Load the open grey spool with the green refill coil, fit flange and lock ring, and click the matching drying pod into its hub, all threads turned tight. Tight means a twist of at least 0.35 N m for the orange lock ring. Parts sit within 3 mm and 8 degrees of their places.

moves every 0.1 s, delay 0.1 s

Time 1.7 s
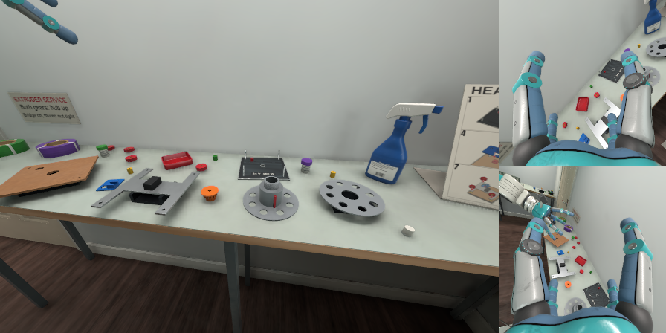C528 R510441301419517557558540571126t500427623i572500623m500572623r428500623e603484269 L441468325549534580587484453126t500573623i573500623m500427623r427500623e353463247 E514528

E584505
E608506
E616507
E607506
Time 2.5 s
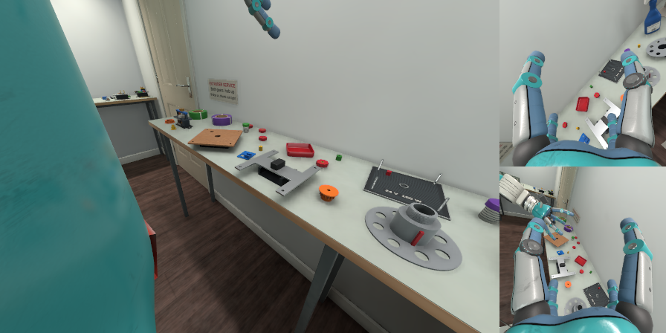C530 R555441278474517595590540518126t500427623i572500623m500572623r428500623e606483194 L517467341589534530537484409126t500573623i573500623m500427623r427500623e399462336 E554530

hold
hold
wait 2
B500500501
B500500505
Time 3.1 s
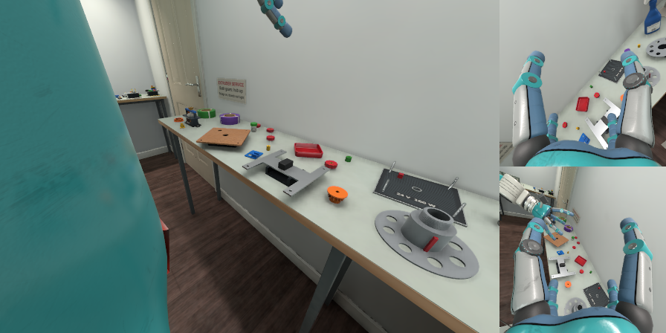C530 R556441277476517596590540516126t500427623i572500623m500572623r428500623e606483192 L520467340590534528535484408126t500573623i573500623m500427623r427500623e402462339 E555530

B500500513
B500500523
L497498499 B500501531
B500502537
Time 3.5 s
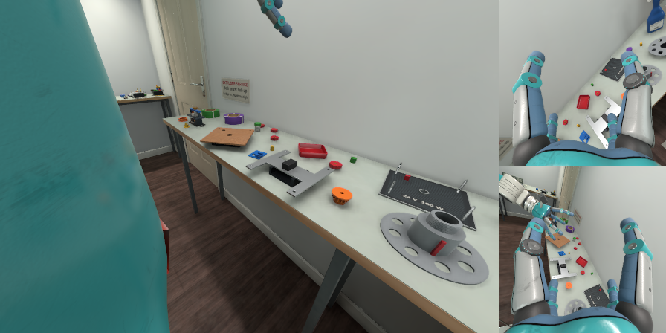C530 R556441277476517596590540516126t500427623i572500623m500572623r428500623e605483192 L520467340590534528535484408126t500573623i573500623m500427623r427500623e401462339 E555530

R499499501 B500503543
B500504550
L500499501 B500504557
L499499500 B500506561
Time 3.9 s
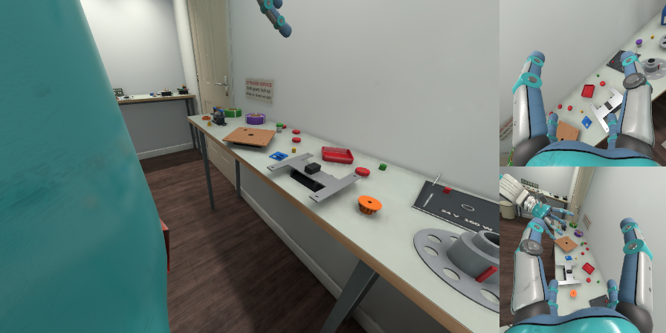C530 R556441277476517596590540516126t500427623i572500623m500572623r428500623e605483192 L519467340590534528535484408126t500573623i573500623m500427623r427500623e402462339 E555530

L499499500 B500508565
B501510570
R500499501 B500511575
L499499500 B500513576
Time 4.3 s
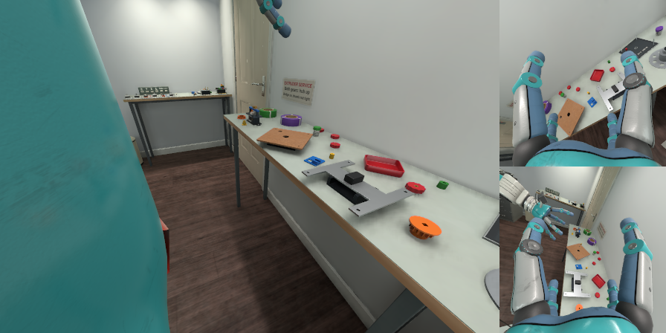C530 R556441277476517596590540516126t500427623i572500623m500572623r428500623e606483192 L519467341590534528535484408126t500573623i573500623m500427623r427500623e402462339 E555530

B501515579
B502517581
B503519581
B504521582
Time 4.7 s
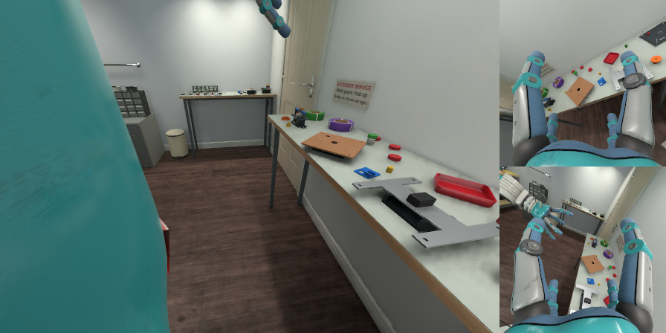C530 R556440277476517596590540516126t500427623i572500623m500572623r428500623e606483192 L519467341590534528535484408126t500573623i573500623m500427623r427500623e401463339 E555530

R499499500500499500500 B504523576
R500499500 B504525568
R501499500500500500500 B504526570
B504528568
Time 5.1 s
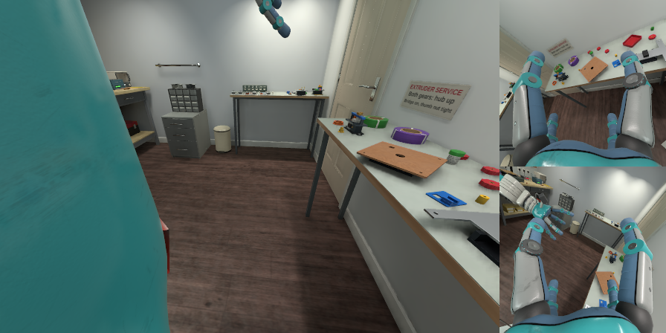C530 R556441277475517595590540516126t500427623i572500623m500572623r428500623e606483192 L519467341590534528535484408126t500573623i573500623m500427623r427500623e401463339 E555530

B503530561
B502532556
B502534552
B502536548
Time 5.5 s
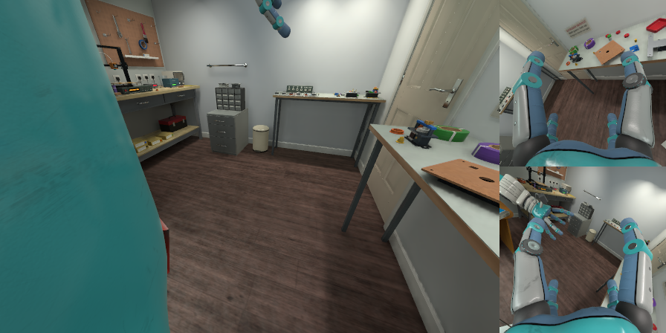C530 R556440277475517595590540516126t500427623i572500623m500572623r428500623e606483192 L519467341590534528535484408126t500573623i573500623m500427623r427500623e401463339 E555530

L500499501 B501537539
B500539529
B500540529
R499498498 B499541526
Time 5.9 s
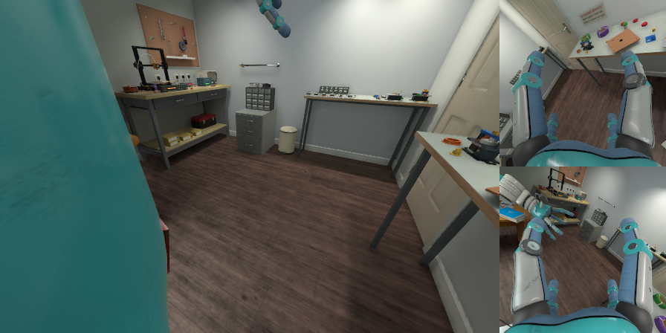C531 R556441277475517595590540516126t500427623i572500623m500572623r428500623e605483192 L519467341590534528535484408126t500573623i573500623m500427623r427500623e401462339 E555530

B499542514
L501499500 B498543512
R499499498 B498543506
B499544501
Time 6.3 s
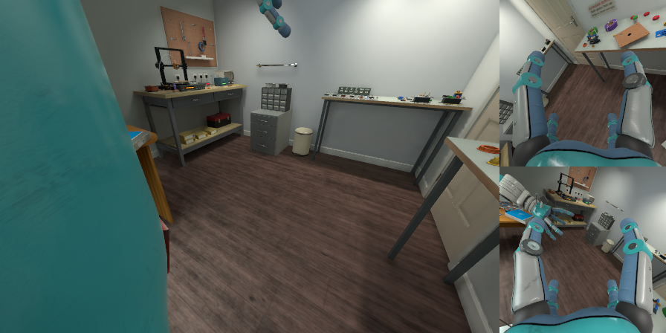C531 R556440277475517595590540516126t500427623i572500623m500572623r428500623e605483192 L519467341590534528535484408126t500573623i573500623m500427623r427500623e401462339 E555530

L499499500 B502544501
B508544495
L502500501 B514544488
B519544486
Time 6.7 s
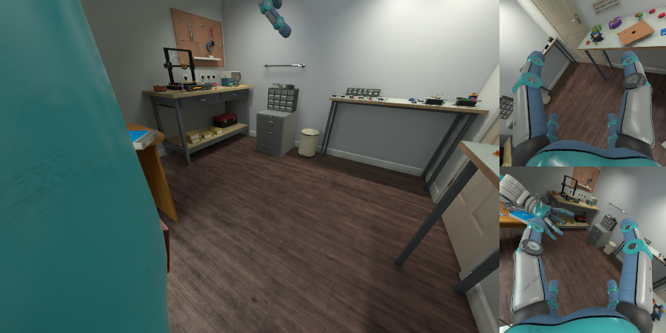C530 R556440277475517595590540516126t500427623i572500623m500572623r428500623e606483193 L519467341590534528535484408126t500573623i573500623m500427623r427500623e402462339 E555530

B524543486
B530543487
L498498499 B536543488
B541542489
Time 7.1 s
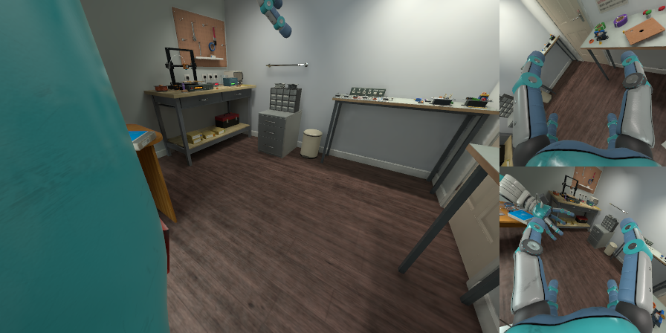C530 R556440277475517595590540516126t500427623i572500623m500572623r428500623e605483192 L520467341590534528535484408126t500573623i573500623m500427623r427500623e402462339 E555530

R502500501 B544542491
B548541492
B554541493
B557541494
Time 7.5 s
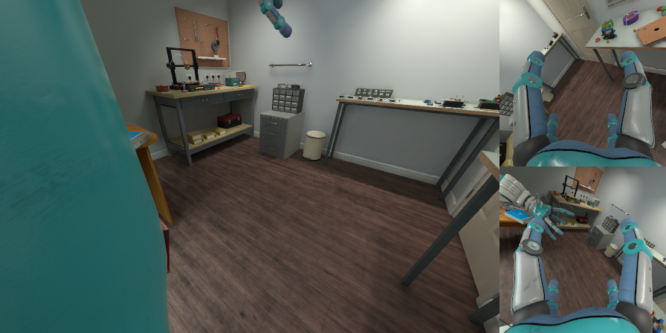C530 R556441277475517595590540516126t500427623i572500623m500572623r428500623e608483194 L520467341590534528535484408126t500573623i573500623m500427623r427500623e403462340 E555530

B561540495
B564540495
B565539496
B567538497
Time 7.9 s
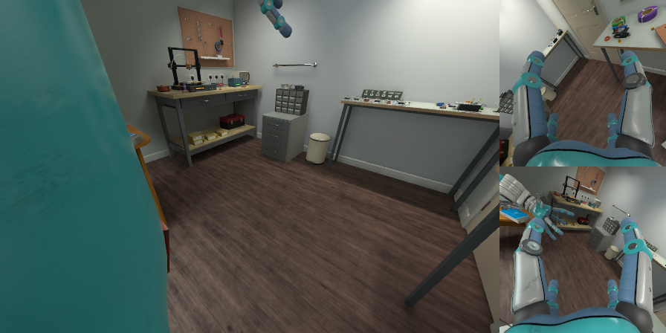C530 R556441277475517595590540516126t500427623i572500623m500572623r428500623e609483195 L520467341590534528535484408126t500573623i573500623m500427623r427500623e404462341 E555530

B570538497
B570538496
B571537497
B571536498
